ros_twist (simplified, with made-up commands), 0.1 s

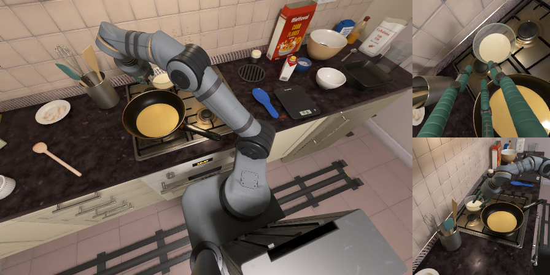R 683 206 172, 56 -10 -82, 1 -99 12, 48. Camera 4 147 656, 48 -17 -86, -33 -94 0

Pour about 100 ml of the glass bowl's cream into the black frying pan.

twist: {linear: {x: 0.048, y: 0.012, z: -0.055}, angular: {x: -0.07, y: -0.02, z: 0.16}}
gripper: {position: 0.048}
